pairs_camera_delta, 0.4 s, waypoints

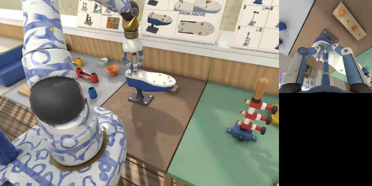R -23 -120 845, 6 78 62, 93 18 -32, 11, tips 0 -14 146, 12 6 146, -11 6 146. Base. Camera 589, -7 -79 -61

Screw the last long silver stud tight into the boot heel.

position x=-1 y=-2 z=-2 rotation rx=-0.4 ry=-4.0 rz=-3.3 grip=+4 thumb thumb_x=+0 thumb_y=-3 thumb_z=+0 index index_x=+2 index_y=+1 index_z=+0 middle middle_x=-2 middle_y=+1 middle_z=+0 | base forward=+0 left=+0 turn_left=+0.0
